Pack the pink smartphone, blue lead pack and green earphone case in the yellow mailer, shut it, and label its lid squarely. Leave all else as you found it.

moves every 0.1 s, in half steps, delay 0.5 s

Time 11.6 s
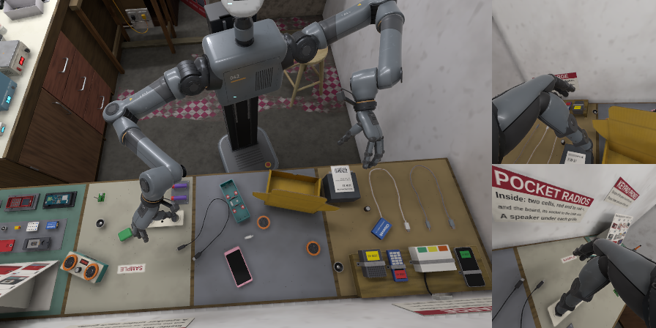C568 R416705277509599489422500438096t517487622i529606623m506607625r482607621e379678371 L583676331474584453450530581096t517513622i529394623m506393625r482393621e614642457

R457486545505538506500
R465486537502530504500
R474492528502522504500
R484494516502512504500
R494498505502506501500
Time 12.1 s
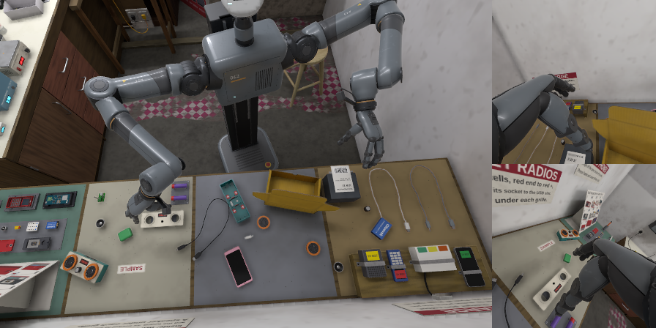C568 R407703289503600497405502470096t517487622i529606623m506607625r482607621e379651374 L583676331474584453450530581096t517513622i529394623m506393625r482393621e614642457

hold
hold
hold
B500500501
B500500507
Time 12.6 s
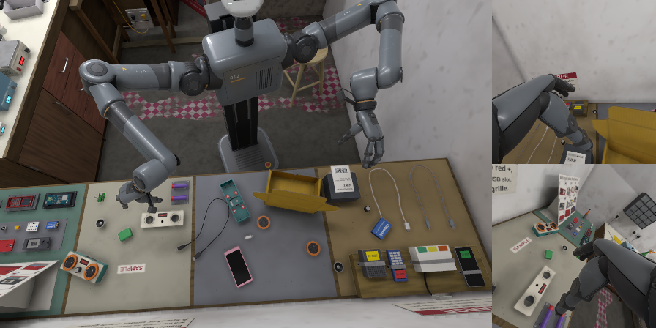C568 R400700297498600498400498492096t517487622i529606623m506607625r482607621e381639379 L583676331474584453450530581096t517513622i529394623m506393625r482393621e614642457

B500500520
L502500501 B500500536
R506498499 B500500550
B500500560
R504498501499498502500 L503500502 B500500567
L503500502 B500500572
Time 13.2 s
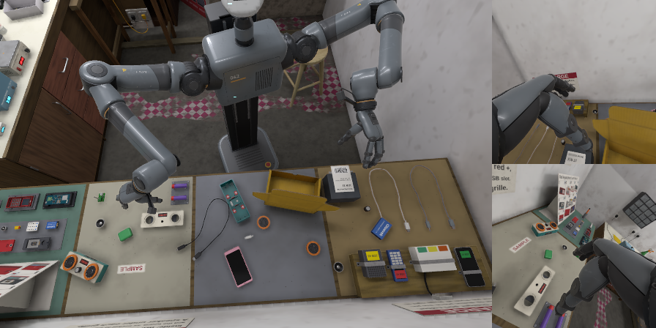C568 R400700296499600498400499492096t517487622i529606623m506607625r482607621e382640378 L583676331475584453449530581096t517513622i529394623m506393625r482393621e614642457

R500500500 B500500574
B500500574
B500500570
B500500563
B500500554
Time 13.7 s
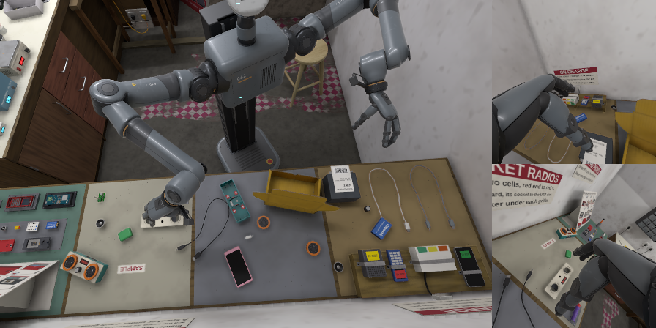C568 R430700282499600498404498473096t517487622i529606623m506607625r482607621e395640359 L602676351484584449435530570096t517513622i529394623m506393625r482393621e608641481

R497500501 B500500544
R496500499 L497498498 B500500531
R496500499 B500500515
R496500499 L498500496 B504500500
B515500486
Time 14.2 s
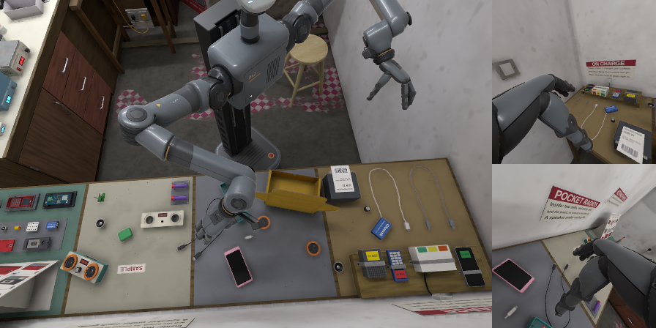C568 R474700272499600497415498448096t517487622i529606623m506607625r482607621e420641337 L622676384498584446419530550096t517513622i529394623m506393625r482393621e593641511

B531499474
R506506492 L507504490 B544498463
R509508487502502501500 L511508484502502501500 B552498459
B555498458
L498500499500500500500 B551498462
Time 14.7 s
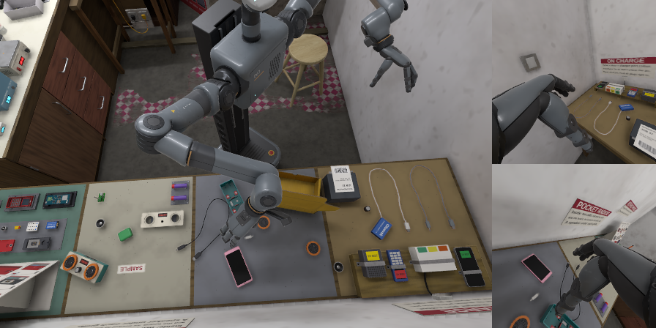C568 R490700271500600497420498440096t517487622i529606623m506607625r482607621e431639331 L627676397503584446414530542096t517513622i529394623m506393625r482393621e586642520

B541499467
B527499479
B511500492
R498494511 L496496512
hold
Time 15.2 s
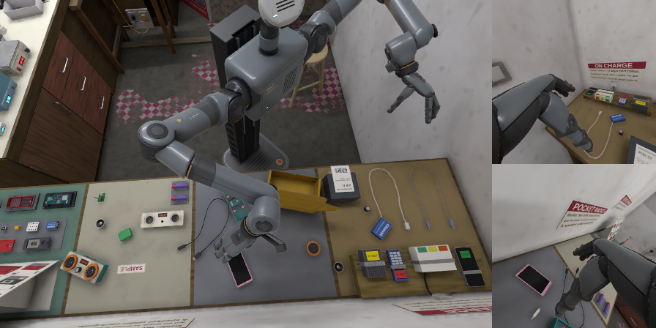C568 R486700256499600497413498451096t517487622i529606623m506607625r482607621e434639324 L638676363496584447421530554096t517513622i529394623m506393625r482393621e614643491

hold
R501502496
hold
hold
L499498502
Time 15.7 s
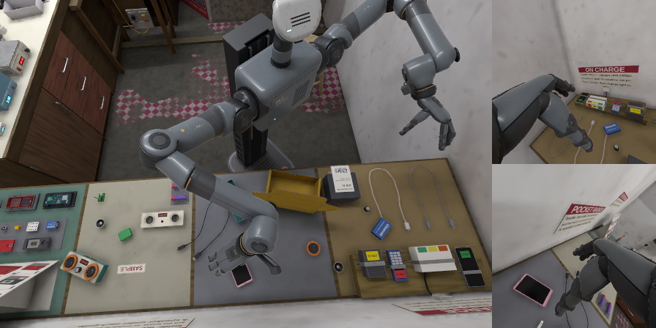C568 R482701248499600498409498458096t517487622i529606623m506607625r482607621e436640319 L641676344492585447425530559096t517513622i529394623m506393625r482393621e626642474

hold
hold
L501502498
R501510498e500508500 L501510498e500508500
R500524500e500524500 L500524500e500522500
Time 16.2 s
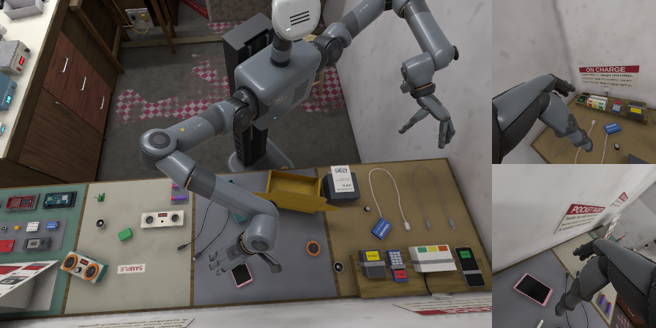C568 R482700248499600498410498457096t517487622i529606623m506607625r482607621e436640319 L642676345492584447425530559096t517513622i529394623m506393625r482393621e625642474

R499538502e500538500 L499536502e500536500
R500548500e501544498 L500546500e501544498
R500550500e499546497 L500552500e503546499
R500544500e500542500 L498544499e500540500
R500538500e500540500 L500540500e500540500
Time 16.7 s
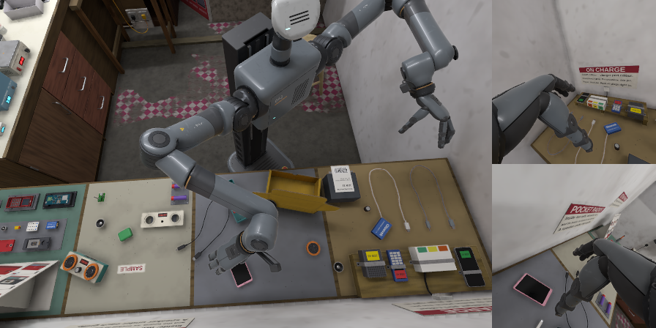C568 R482701249499600497410498457096t517487622i529606623m506607625r482607621e436640319 L641677345492584447425530559096t517513622i529394623m506393625r482393621e626643474

R499540502e500540500 L500536500e500540500
R500538500e500540500 L501542503e500540500
R500540500e500540500 L500540500e500540500
R500534500e502538501 L500536500e500538500
R500520500e501528503 L498516499e497530501
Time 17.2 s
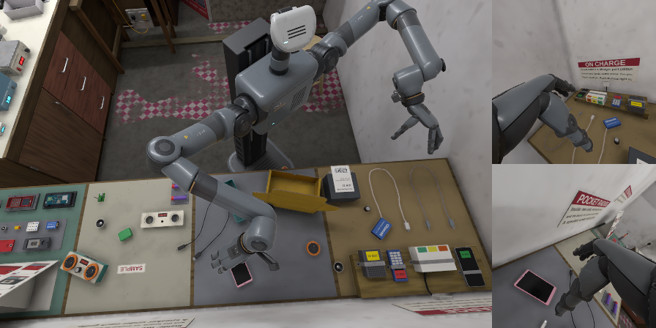C568 R482713249499600497410498457096t517487622i529606623m506607625r482607621e436652319 L641689345492584447425530559096t517513622i529394623m506393625r482393621e626654474

Re501512503
hold
hold
hold
hold
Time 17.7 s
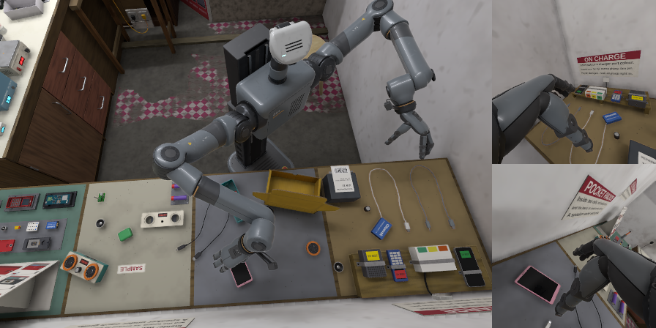C568 R482724249499600497410498457096t517487622i529606623m506607625r482607621e436662319 L641700345492584447425530559096t517513622i529394623m506393625r482393621e626664474

hold
Lr501508501
Lr503537497
Lr505563472
Lr504557453
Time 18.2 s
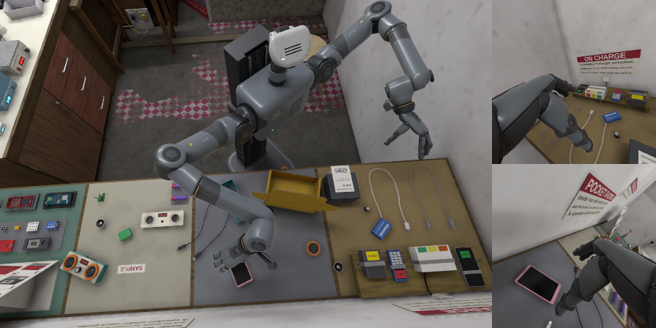C568 R482724249499600497410498457096t517487622i529606623m506607625r482607621e436664319 L641700345492584447425530559096t517513622i529394623m506393625r482393621e626666474

Lr502530451
hold
hold
Lr500500496
hold
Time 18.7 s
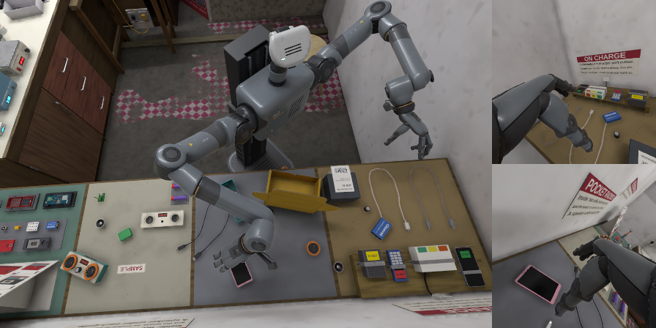C568 R482724249499600497410498457096t517487622i529606623m506607625r482607621e436664319 L641700345492584447425530559096t517513622i529394623m506393625r486444609e626666474

Rr501492501
Rr503463497
Rr505437472
Rr504445451
Rr502470454
Rr500493473
